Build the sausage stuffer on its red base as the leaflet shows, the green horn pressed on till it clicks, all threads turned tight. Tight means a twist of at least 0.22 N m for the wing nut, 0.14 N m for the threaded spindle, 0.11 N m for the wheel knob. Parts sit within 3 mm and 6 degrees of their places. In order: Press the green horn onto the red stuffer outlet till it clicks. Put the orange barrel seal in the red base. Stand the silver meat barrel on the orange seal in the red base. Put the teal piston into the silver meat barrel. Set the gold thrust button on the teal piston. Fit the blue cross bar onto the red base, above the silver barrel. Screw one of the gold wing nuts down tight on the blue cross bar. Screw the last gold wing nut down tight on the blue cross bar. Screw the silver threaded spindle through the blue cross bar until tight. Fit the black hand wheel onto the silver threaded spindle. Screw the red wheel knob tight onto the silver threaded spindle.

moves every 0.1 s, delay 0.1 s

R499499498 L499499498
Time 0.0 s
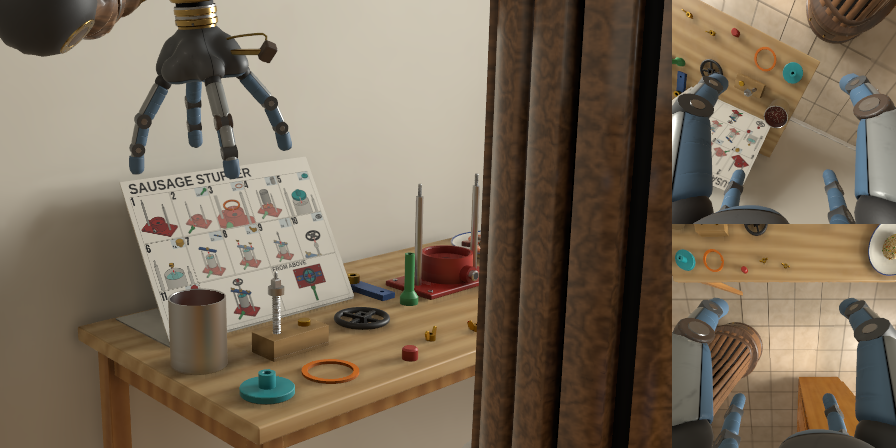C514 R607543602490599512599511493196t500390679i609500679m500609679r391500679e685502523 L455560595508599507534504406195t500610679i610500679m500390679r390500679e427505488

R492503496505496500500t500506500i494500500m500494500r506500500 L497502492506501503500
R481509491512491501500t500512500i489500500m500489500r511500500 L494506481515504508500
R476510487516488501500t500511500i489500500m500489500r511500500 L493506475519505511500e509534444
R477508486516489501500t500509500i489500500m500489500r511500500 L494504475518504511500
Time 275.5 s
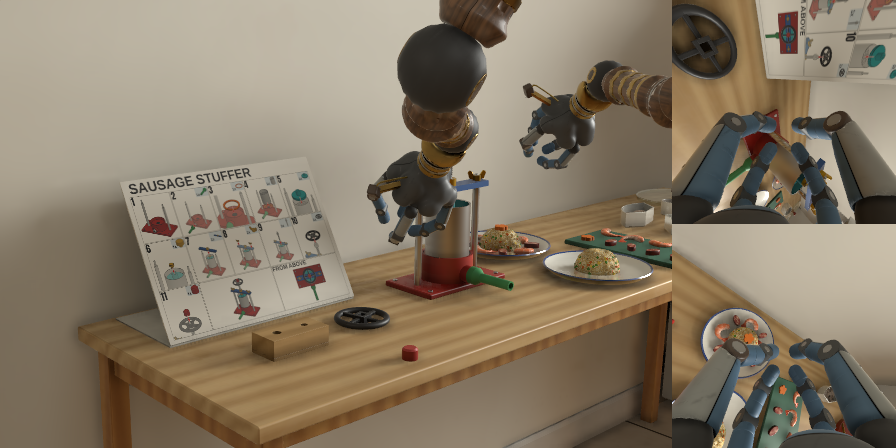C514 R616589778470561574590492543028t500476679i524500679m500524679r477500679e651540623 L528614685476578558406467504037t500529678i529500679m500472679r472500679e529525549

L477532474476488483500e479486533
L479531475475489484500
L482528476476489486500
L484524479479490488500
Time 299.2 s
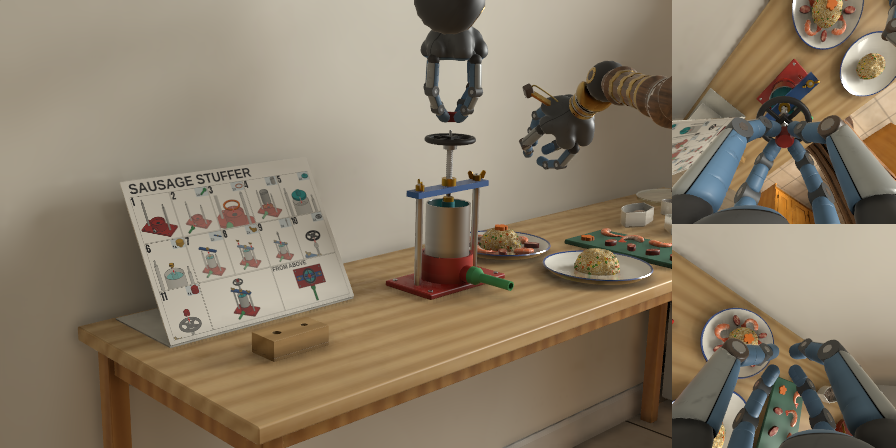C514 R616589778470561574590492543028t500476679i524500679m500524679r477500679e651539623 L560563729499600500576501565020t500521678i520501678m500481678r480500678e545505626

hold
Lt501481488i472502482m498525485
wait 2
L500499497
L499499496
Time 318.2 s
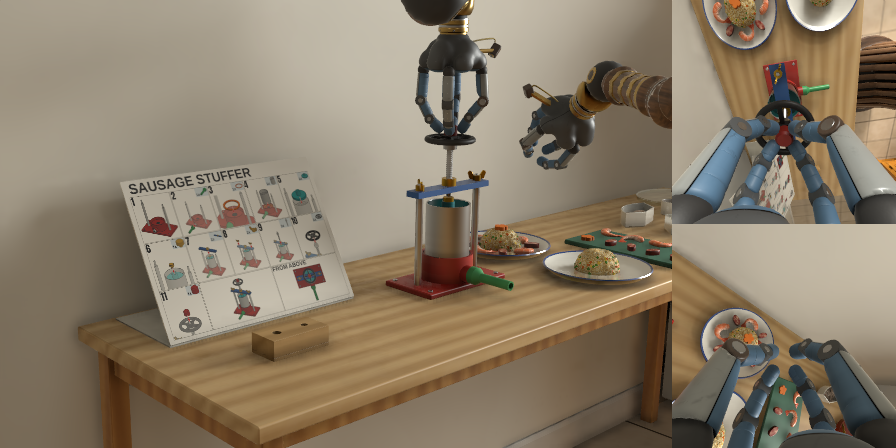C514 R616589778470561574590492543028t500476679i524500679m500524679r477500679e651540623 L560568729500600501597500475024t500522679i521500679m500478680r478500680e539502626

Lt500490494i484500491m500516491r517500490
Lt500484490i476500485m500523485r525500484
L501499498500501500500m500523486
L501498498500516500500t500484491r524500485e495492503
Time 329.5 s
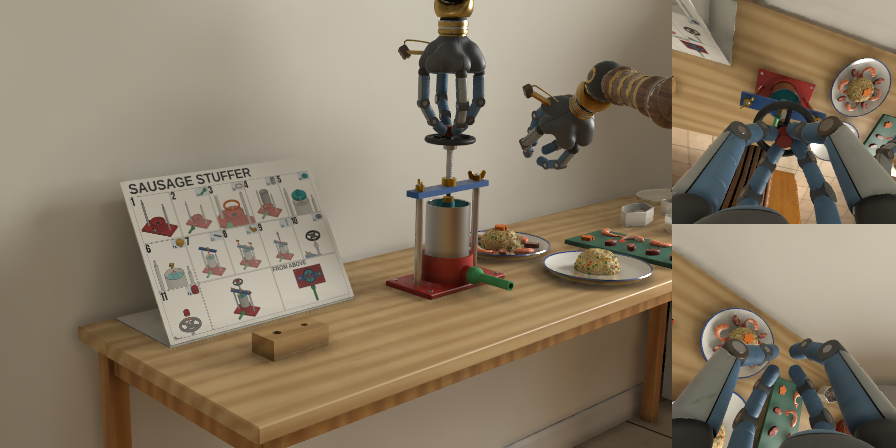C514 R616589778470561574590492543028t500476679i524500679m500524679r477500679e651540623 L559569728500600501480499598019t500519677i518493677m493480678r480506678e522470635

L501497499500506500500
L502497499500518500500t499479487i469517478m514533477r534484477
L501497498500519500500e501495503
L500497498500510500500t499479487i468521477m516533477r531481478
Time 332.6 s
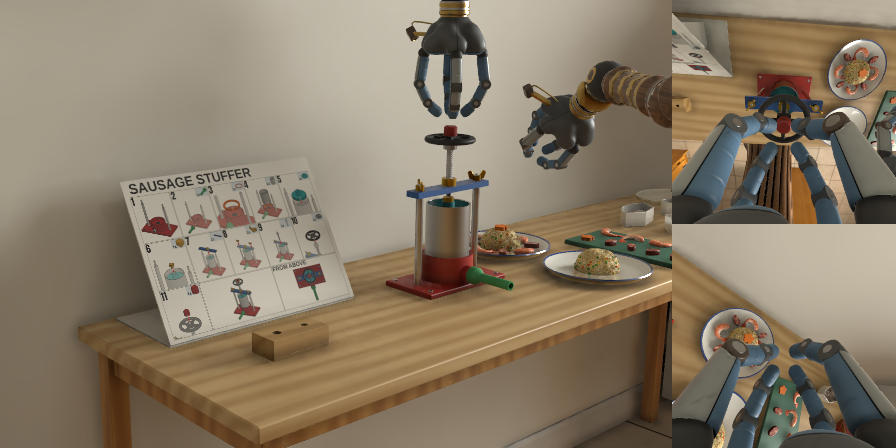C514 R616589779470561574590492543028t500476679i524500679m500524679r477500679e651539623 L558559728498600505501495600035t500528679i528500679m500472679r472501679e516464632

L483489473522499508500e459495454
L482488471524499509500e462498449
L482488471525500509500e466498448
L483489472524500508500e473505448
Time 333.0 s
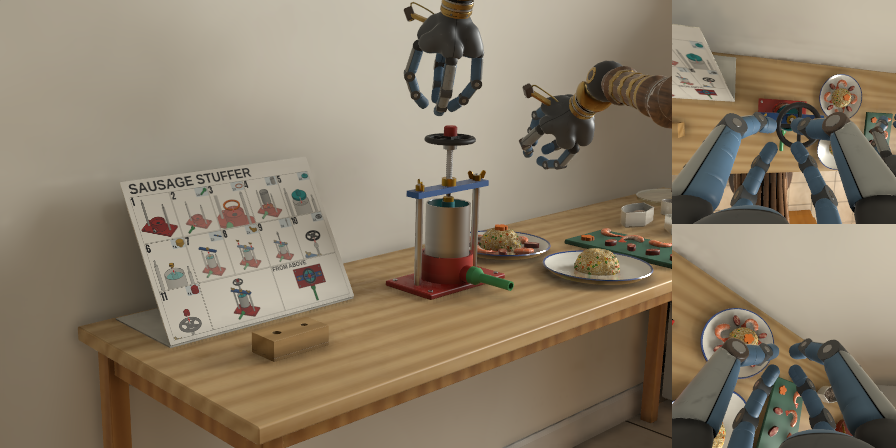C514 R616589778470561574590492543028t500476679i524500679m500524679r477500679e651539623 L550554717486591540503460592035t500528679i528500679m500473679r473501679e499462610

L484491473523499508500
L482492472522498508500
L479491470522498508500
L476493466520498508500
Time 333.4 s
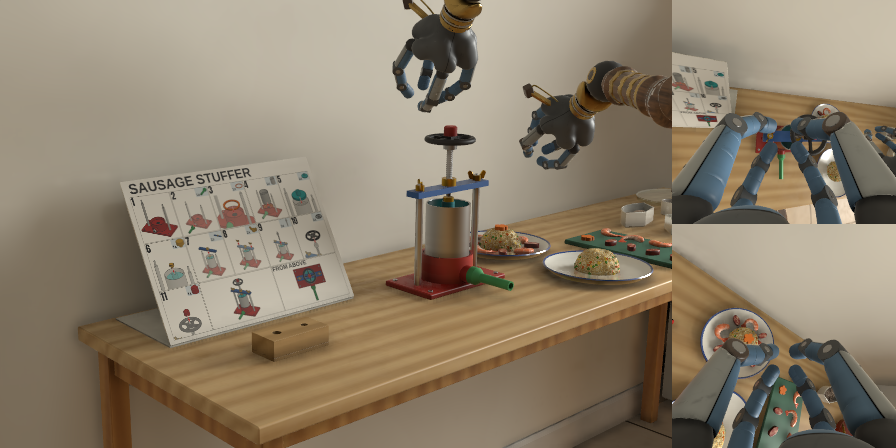C514 R616589778470561574590492543028t500476679i524500679m500524679r477500679e651539623 L541549706476570567507432573035t500527679i528500679m500473679r473501679e491471585

L471499460513496507500
L466507456505494506500
L465515456499493506500e497504456
L466521457497494506500
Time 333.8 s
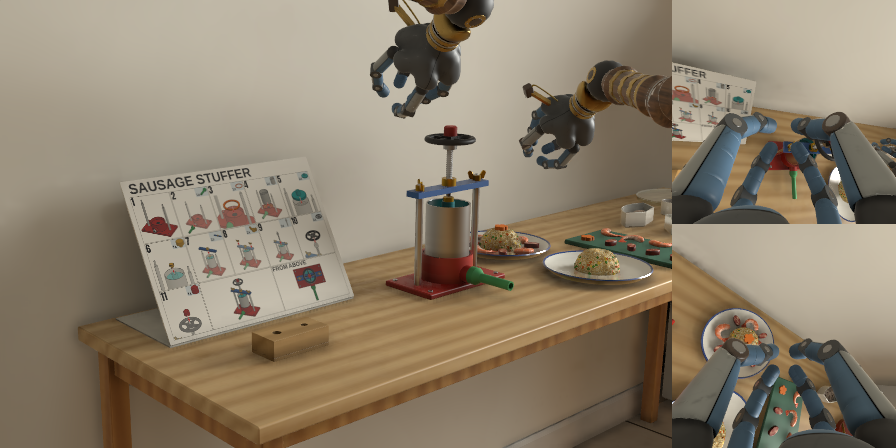C514 R616589778470561574590492543028t500476679i524500679m500524679r477500679e651539623 L527551688465559572509425566035t500527679i528500679m500473679r473501679e489476561

L467524458496494505500
L470522462496495505500
L478517470496496504500
L486511480497497503500
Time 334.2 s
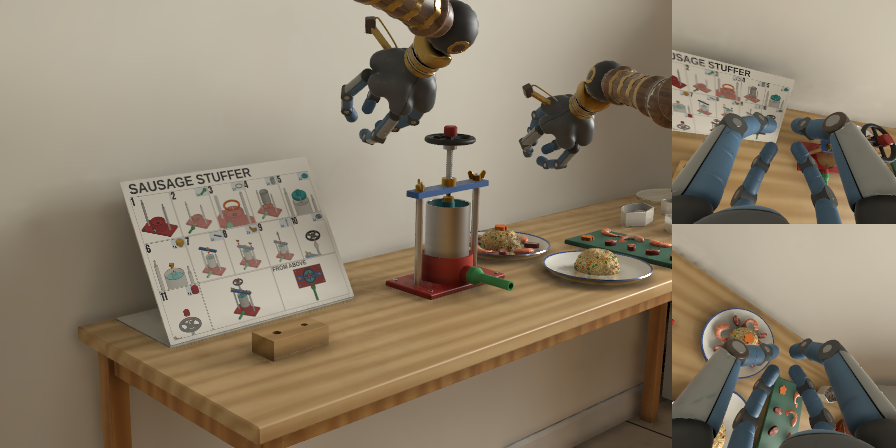C514 R616589778470561574590492543028t500476679i524500679m500524679r477500679e651539623 L513561672456560567509429570035t500527679i528500679m500473679r473501679e489475549

L493505491
hold
hold
hold
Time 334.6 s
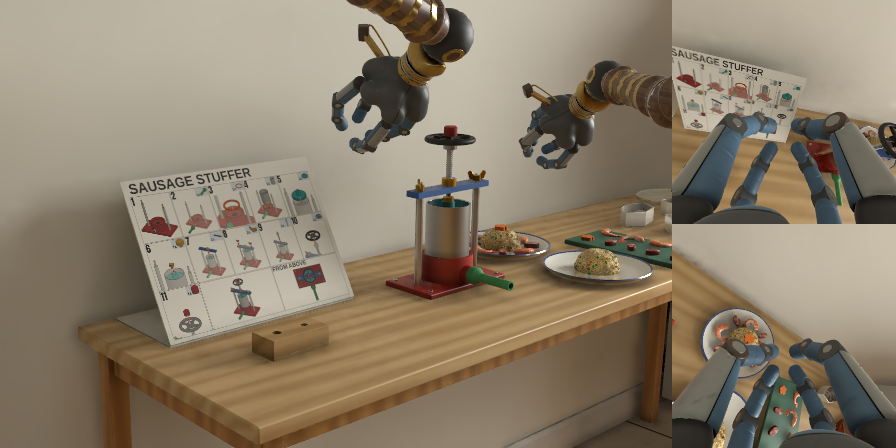C514 R616589778470561574590492543028t500476679i524500679m500524679r477500679e651539623 L511562669454560565509430571035t500527679i528500679m500473679r473501679e489474547

hold
hold
L502499501
L503499501
hold
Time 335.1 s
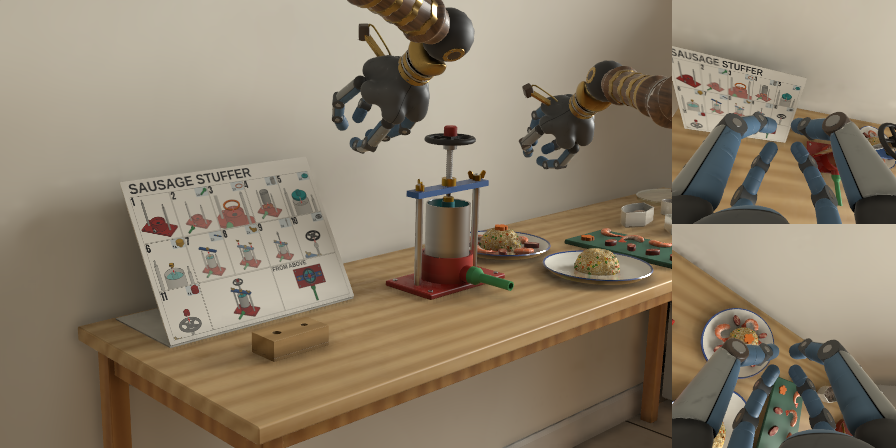C514 R616589778470561574590492543028t500476679i524500679m500524679r477500679e651539623 L511562670454560565509430571035t500527679i528500679m500473679r473501679e489475548

hold
hold
hold
hold
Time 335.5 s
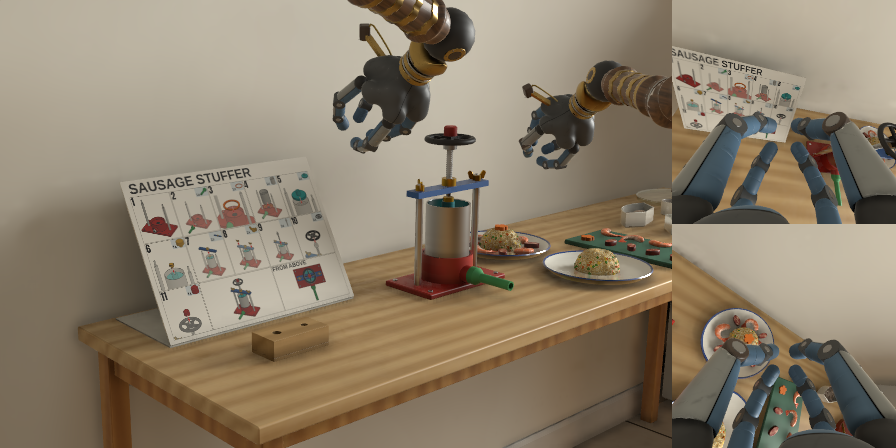C514 R616589778470561574590492543028t500476679i524500679m500524679r477500679e651539623 L511562670454560565509430571035t500527679i528500679m500473679r473501679e489475548

hold
hold
hold
hold
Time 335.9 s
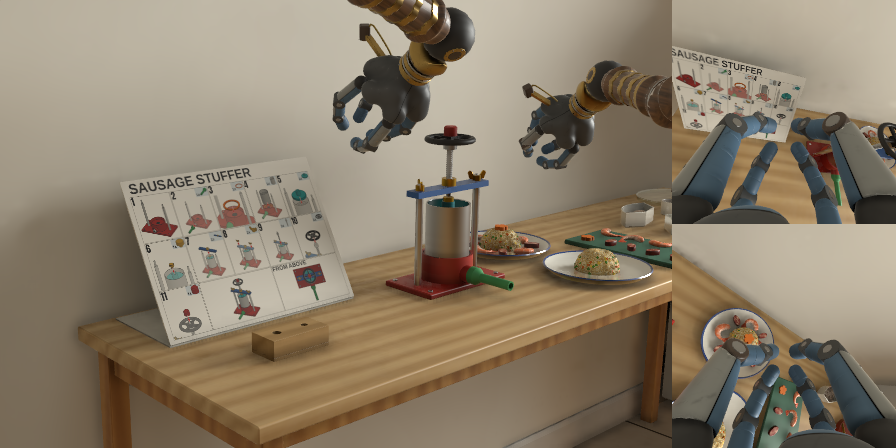C514 R616589778470561574590492543028t500476679i524500679m500524679r477500679e651539623 L511562670454560565509430571035t500527679i528500679m500473679r473501679e489475548

done
